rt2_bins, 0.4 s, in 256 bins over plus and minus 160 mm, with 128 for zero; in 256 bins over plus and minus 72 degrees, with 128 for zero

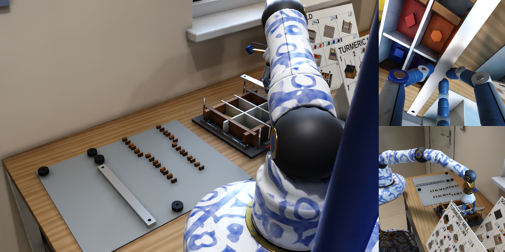R 425 -524 103, 0 3 -100, -12 -99 -3, 19, tips 0 -23 147, 11 10 144, -11 10 144. Base. Camera -131 470 662, 57 -62 -54, -73 -68 1

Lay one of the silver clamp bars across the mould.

0 128 128 126 131 128 128 247 128 128 128 128 128 128 128 128 128 128 128 128
